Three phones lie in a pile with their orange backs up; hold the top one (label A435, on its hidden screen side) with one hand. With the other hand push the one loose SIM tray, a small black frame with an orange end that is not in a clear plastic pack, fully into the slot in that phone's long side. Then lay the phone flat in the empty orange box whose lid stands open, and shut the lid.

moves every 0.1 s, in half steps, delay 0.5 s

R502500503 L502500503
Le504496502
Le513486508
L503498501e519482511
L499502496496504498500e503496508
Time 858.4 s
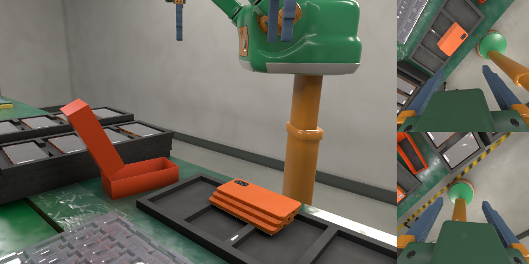C516 R486495489501600501495499600080e506445535 L539496397500600499495501600080e515440442

L492506488492510491500
L483510478487516484500
L476516468483522482500
R501500502 L475518466479524480500
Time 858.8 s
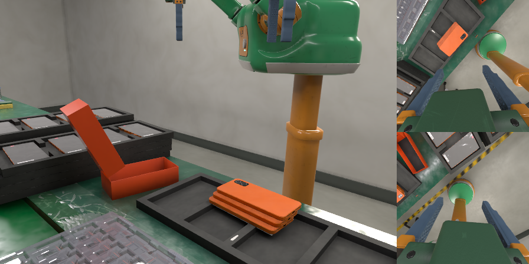C516 R486495489501600501495499600080e506445535 L539496397500600499495501600080e517439443

L476516463479524480500
L476516463479526480500
L474516465479526480500
L475516466479526480500
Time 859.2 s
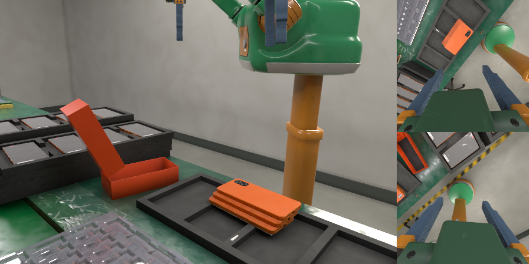C516 R486495489501600501495499600080e506445535 L536498393508599492504508600080e515440445

L475520466479526480500
L475522466479528480500
L474520469481528482500
L474520469481528482500
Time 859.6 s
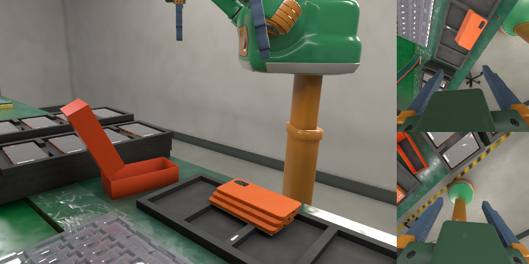C516 R486495489501600501495499600080e506445535 L530502385521594475525520595080e508448449

L474522469481528482500e491532516
L476520471481528482500e494528516
L476520471481528482500e493534514
L475522473482528481500e493536512
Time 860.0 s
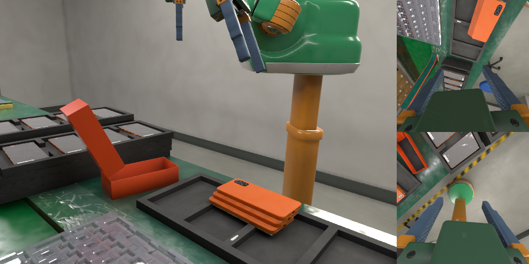C516 R486495489501600501495499600080e506445535 L524507377529585456547527584080e503457453

L477524477482530481500
L478524478482530481500
L478522478483530482500
L477522480483530482500
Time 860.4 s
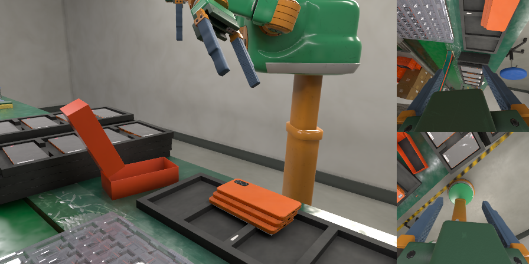C516 R486495489501600501495499600080e506445535 L518511370530575441565529570080e501464457

L477522480483530482500
L477524480485530481500
L479524483485530481500
L483524485485530481500
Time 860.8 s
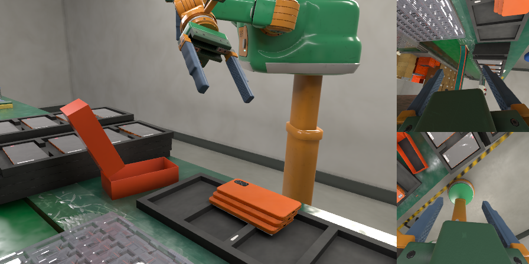C516 R486495489501600501495499600080e506445535 L512518364526559424585525548080e500472460

L482522488486530483500
L481522489487532484500
L481522489487534484500
L482524491488534482500
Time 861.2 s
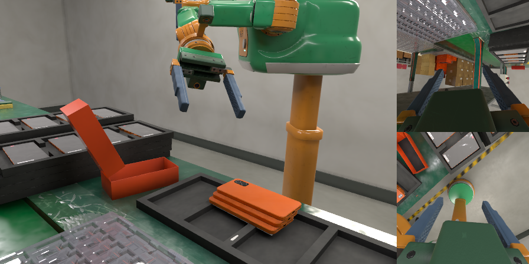C516 R486495489501600501495499600080e506445535 L508522359517548414595517527080e500477459

L483524492488532482500
L486522493488530482500
L489520495491530482500
L492520496492532481500e504530473
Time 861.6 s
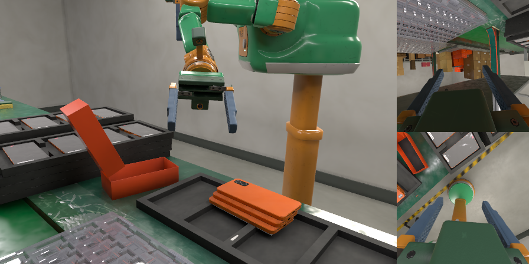C516 R486495489501600501495499600080e506445535 L503528355500535406600502501080e499474452

L495520496492532481500
L496518498492532481500
L494518499494532480500
L497520499494532480500
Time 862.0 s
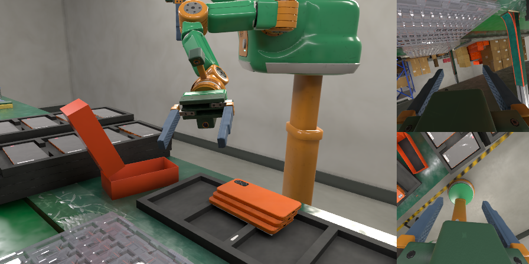C516 R486495489501600501495499600080e506445535 L500533353484528405597488480080e498482447

L497520499494532480500
L501516502496530479500
L503512505497530478500
L506510506501530476500
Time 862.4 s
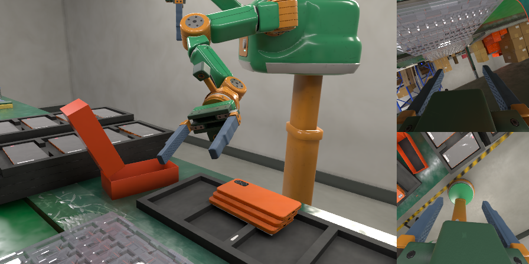C516 R486495489501600501495499600080e506445535 L497538352463526411585470456080e500491441

L509510506501528476500
L512510507501526476500
L510508508502528474500
L511508509502528474500
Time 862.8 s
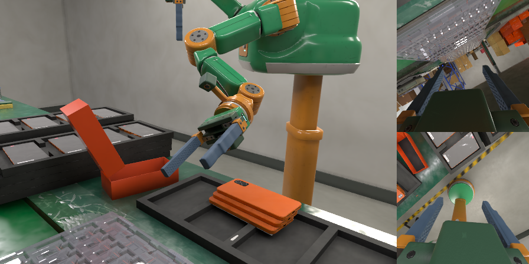C516 R486495489501600501495499600080e506445535 L497543351447531421566456439080e503499437

L513510508502528474500
L517510511502526474500
L524508515506524472500
L531508518507522471500
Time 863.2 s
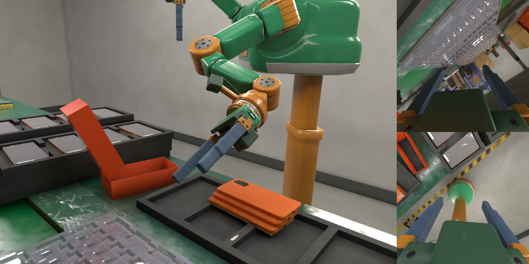C516 R486495489501600501495499600080e506445535 L498545352438543434541446427080e507504432

L534510523509520470500
L537510523509520470500
L537508523509520470500
L539508522508520468500
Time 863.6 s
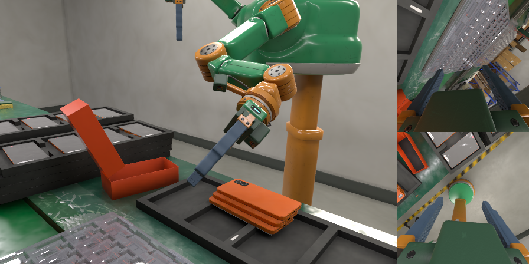C516 R486495489501600501495499600080e506445535 L501548354436557449513442419080e510507428

L539510522508520468500
L542510523509520470500
L546508525512520471500e512502485
L551506529513520469500e504492485
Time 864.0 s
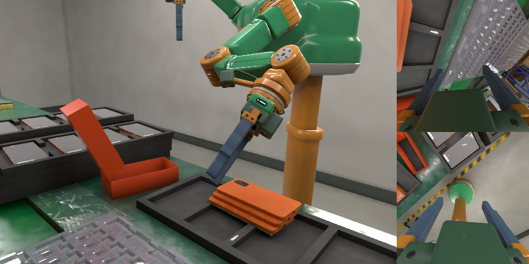C516 R486495489501600501495499600080e506445535 L507550358443573461490447416080e514509424

L553506529513518469500e501488487
L556506530513518469500e498488489
L556506530512520471500e497490492
L556508530512520471500e497492495
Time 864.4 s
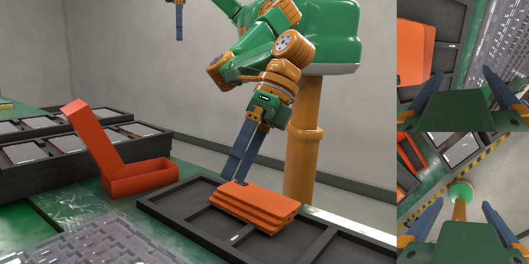C516 R486495489501600501495499600080e506445535 L517552364460588476462460417080e518512422

L557508527513520469500e495492496
L544522523510516476500e494494502
L530542516506510484500e490494507
L516548509503504491500e490494507
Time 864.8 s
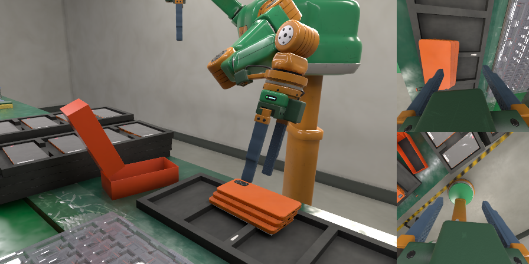C516 R486495489501600501495499600080e506445535 L527554369477597488445477420080e518510419

L503542505502502496500e496498505
L501526502
hold
L502500503
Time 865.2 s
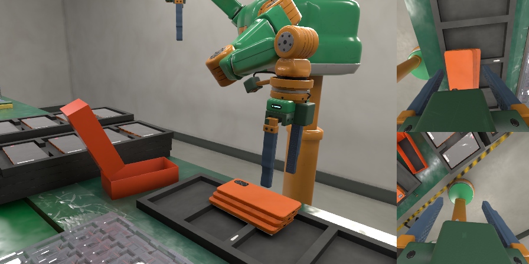C516 R486495489501600501495499600080e506445535 L539557374496600498431496428080e517509419

hold
hold
hold
hold
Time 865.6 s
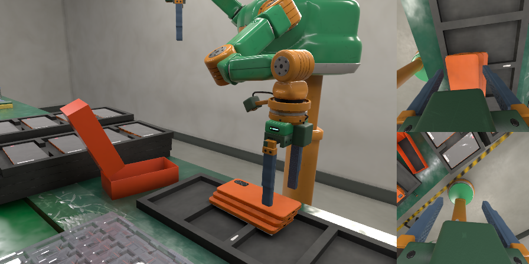C516 R486495489501600501495499600080e506445535 L540566375500600501430501429080e516508420

hold
L504498502
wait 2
L501508502
L503516501
L504518502498502501500
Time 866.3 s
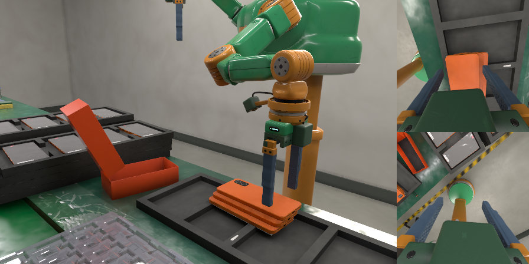C516 R486495489501600501495499600080e506445535 L540566375500600500430501429080e516509420

L504518502
L501518502
L501520502
L501516502
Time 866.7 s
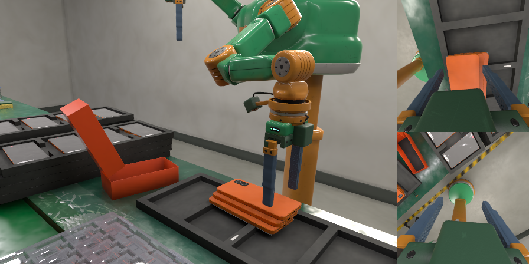C516 R486495489501600501495499600080e506445535 L541567375500600500430501429080e516509420

L501510502
L501510502
L501508502502500499460
L501508502503500498460
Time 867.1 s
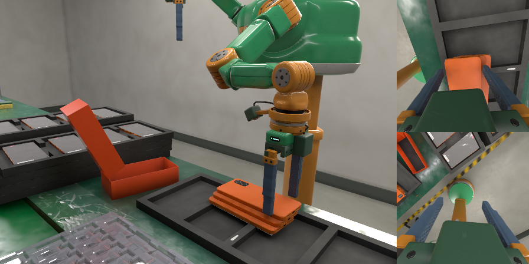C516 R486495489501600501495499600080e506445535 L541571375500600500429500429080e517510421

L502508503503500498460
L502508503503500498490
L502508503503500498490
L502508503503500498490
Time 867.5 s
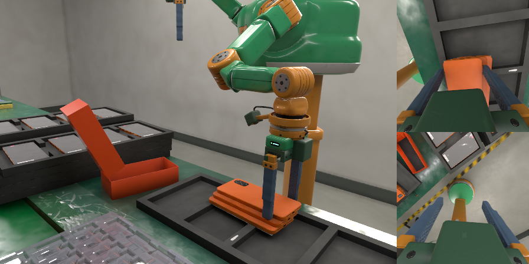C516 R487495490501600501495499600080e506445535 L541573375499600499429499429080e518511421

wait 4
Le511516505
L503508501e531540513
L503508501502500496500e547554517
L503506501e556552515
L504508499e560544510
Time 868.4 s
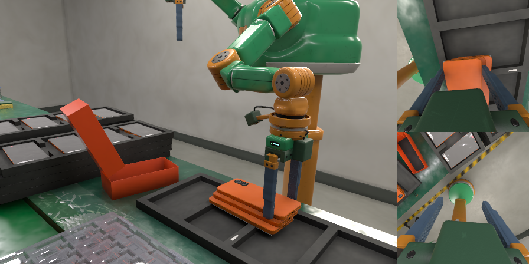C516 R486495490501600501495499600080e506445535 L541573375499600499429498429075e518511421

L504508499502500499500e565538507
L503506501e567530503
L503506501501500497500e568522500
L504506499e569514495
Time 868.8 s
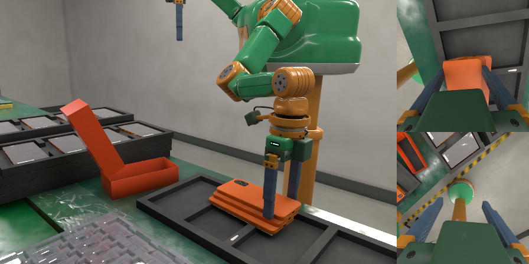C516 R486495490501600501495499600080e506445535 L541573375499600499429498430075e523518423

Le571508491
L502506499e569500488
Le567494484
Le565486483
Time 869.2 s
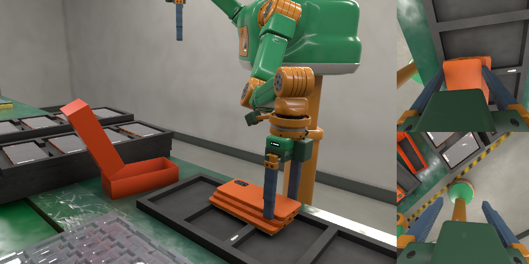C516 R486495489501600501495499600080e506445535 L541573375499600499429499430075e537526424

L502506499e563478479
L502504499499500498500e563470475
R502502499 Le557466474
R499510496498494504500 L503492501e542468477
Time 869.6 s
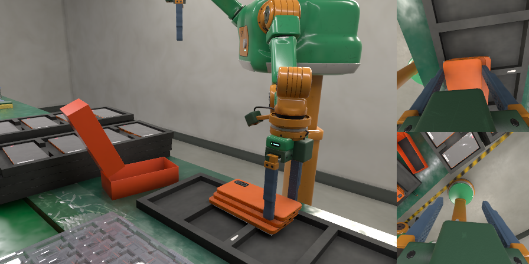C516 R486495490501600501495499600080e506445535 L541573375499600499429499430075e552528423

R497520492496486508500 L501478502e525474481
R494534492492478510500 L491462508500504500500e518472481
R493544490490472514500 L478454522500510500500e516470477
R494548487488470515500 L455464540501520502500e508470473
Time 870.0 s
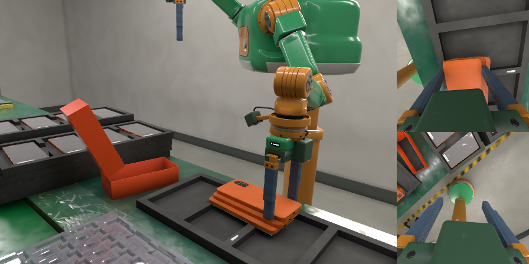C516 R486495489501600501495499600080e506445535 L541573375499600500429499430075e566524418

R492550484488470515500 L435480553501530502500e498468468
R492550481488468515500 L425488560501534502500e486466464
R492550481488468515500 L421492565502534503500e469474468
R493550483487470516500 L419492566503536505500
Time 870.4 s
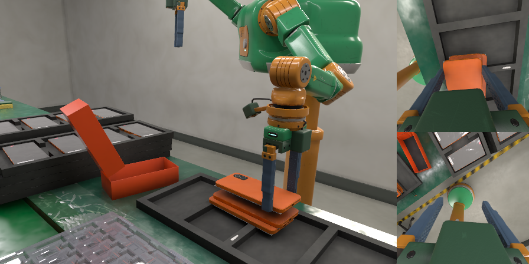C516 R485501487495600496482503598080e505446538 L539568376501600499428500431075e573517414

R493548483487470516500 L419490566503536505500
R494548484488468515500 L421490565502534503500
R494548484489468517500 L421490565502534503500
R495548482489470517500 L420490563503534505500
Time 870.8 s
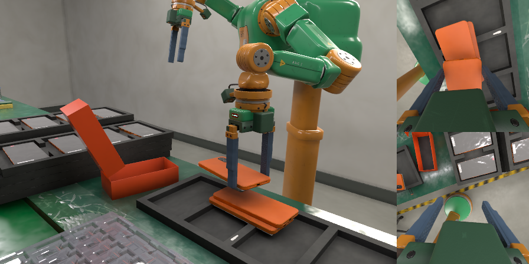C516 R483511483487598487461507592080e502451542 L527564386502600498416500446075e573510407

R495548482488470515500 L420488563503534505500
R495548482488468515500 L421488565504536502500e415512521
R496548483488468515500 L421488565502536503500e414510529
R494548484488470515500 L419488566502534503500e417502534
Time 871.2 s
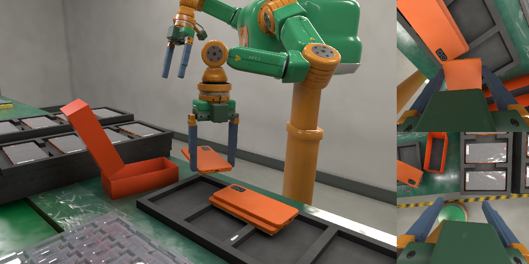C516 R481524478480594473437509577080e499457545 L508562402501600498404501473075e560507401

R494548484488470515500 L421488565502534503500e417496541
R493548478492476513500 L421488565501536504500
R490546471495482511500 L422488564499534503500
R487536470497490507500 L436490552499528503500
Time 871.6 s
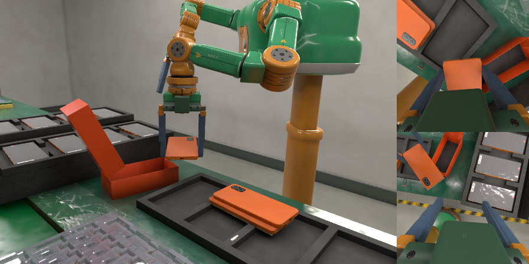C516 R480535474477589459419506558080e496465547 L491561415500600500400500499075e542509403

R489524476 L455492537501522504500
R496512486 L476494521
L494494509501504502500
hold
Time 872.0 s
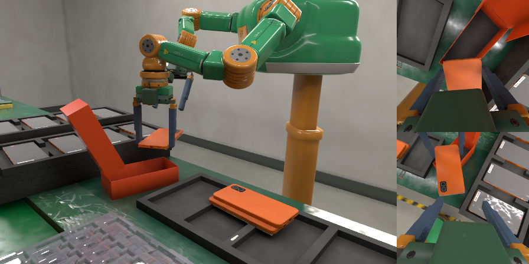C516 R478546468479583448408501540080e494474547 L473559429500600500403500525075e524509413

hold
hold
hold
hold
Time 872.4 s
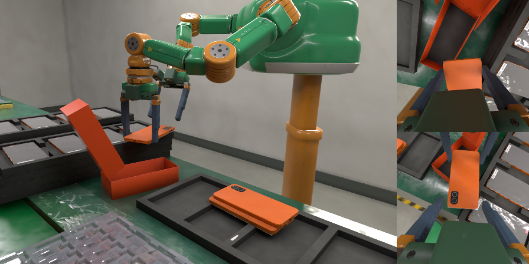C516 R476551464479582447407500537080e494479542 L465558435498600500407499537075e514507421

R504500502
R505500504
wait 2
R502500503
hold
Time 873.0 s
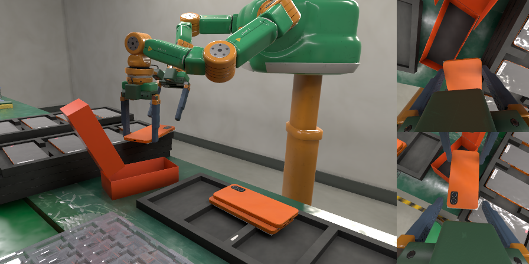C516 R476551464479582447407500537080e494479542 L465558435498600500407499537075e514507421

R503502501498500501500
R499510496
R497514492498498501500
R498516489
R499516491
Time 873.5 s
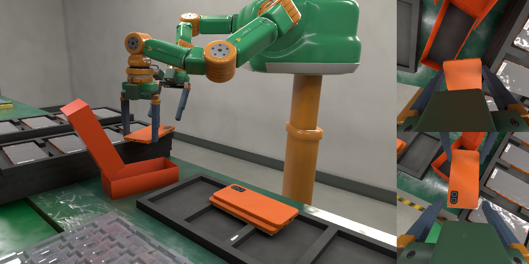C516 R476551464479582447407500537080e494479542 L465558435498600500407499537075e514507421

R502520499
R502518503
R502514503501500502500
R504510502
